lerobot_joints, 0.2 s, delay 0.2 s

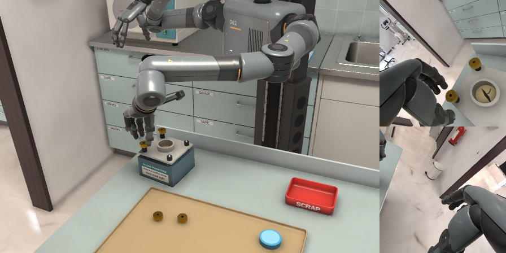R joints 39 71 -5 139 71 -104 58, 477 -225 1187, 1 0 -100, 100 0 1, 96, tips 17 -13 122, 29 106 123, 6 107 125, -18 107 121. L joints 78 43 -64 60 118 -76 -65, 670 114 1005, 0 -1 -100, 5 100 -1, 40, tips 16 -18 123, 26 -75 125, 6 -75 124, -13 -40 67. Torso joints 668. Base. Camera 1141 962 1570, -53 -70 -49, -78 62 -3
{"right_j1.pos": 38.5, "right_j2.pos": 70.7, "right_j3.pos": -5.1, "right_j4.pos": 138.9, "right_j5.pos": 70.7, "right_j6.pos": -103.9, "right_j7.pos": 58.1, "right_grip.pos": 100, "right_thumb_x.pos": 16.9, "right_thumb_y.pos": -12.6, "right_thumb_z.pos": 122.0, "right_index_x.pos": 29.1, "right_index_y.pos": 106.0, "right_index_z.pos": 123.5, "right_middle_x.pos": 5.6, "right_middle_y.pos": 106.9, "right_middle_z.pos": 124.6, "right_ring_x.pos": -18.0, "right_ring_y.pos": 106.8, "right_ring_z.pos": 121.1, "left_j1.pos": 77.9, "left_j2.pos": 43.3, "left_j3.pos": -63.7, "left_j4.pos": 60.4, "left_j5.pos": 118.2, "left_j6.pos": -76.0, "left_j7.pos": -64.6, "left_grip.pos": 42, "left_thumb_x.pos": 16.3, "left_thumb_y.pos": -18.2, "left_thumb_z.pos": 123.2, "left_index_x.pos": 26.1, "left_index_y.pos": -74.9, "left_index_z.pos": 124.7, "left_middle_x.pos": 5.6, "left_middle_y.pos": -75.2, "left_middle_z.pos": 124.5, "left_ring_x.pos": -13.1, "left_ring_y.pos": -40.3, "left_ring_z.pos": 66.8, "t1.pos": 667.7, "forward.pos": 0.0, "left.pos": 0.0, "turn_left.pos": 0.0}

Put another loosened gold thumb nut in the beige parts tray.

{"right_j1.pos": 38.5, "right_j2.pos": 70.6, "right_j3.pos": -5.1, "right_j4.pos": 138.9, "right_j5.pos": 70.7, "right_j6.pos": -103.9, "right_j7.pos": 58.1, "right_grip.pos": 100, "right_thumb_x.pos": 16.8, "right_thumb_y.pos": -12.6, "right_thumb_z.pos": 122.0, "right_index_x.pos": 29.1, "right_index_y.pos": 105.9, "right_index_z.pos": 123.5, "right_middle_x.pos": 5.6, "right_middle_y.pos": 106.9, "right_middle_z.pos": 124.6, "right_ring_x.pos": -18.0, "right_ring_y.pos": 106.8, "right_ring_z.pos": 121.1, "left_j1.pos": 78.6, "left_j2.pos": 39.5, "left_j3.pos": -62.9, "left_j4.pos": 56.1, "left_j5.pos": 118.3, "left_j6.pos": -80.5, "left_j7.pos": -70.3, "left_grip.pos": 42, "left_thumb_x.pos": 16.4, "left_thumb_y.pos": -18.2, "left_thumb_z.pos": 123.2, "left_index_x.pos": 26.2, "left_index_y.pos": -74.9, "left_index_z.pos": 124.7, "left_middle_x.pos": 5.6, "left_middle_y.pos": -75.0, "left_middle_z.pos": 124.4, "left_ring_x.pos": -13.3, "left_ring_y.pos": -40.1, "left_ring_z.pos": 65.9, "t1.pos": 667.7, "forward.pos": 0.0, "left.pos": 0.0, "turn_left.pos": 0.0}
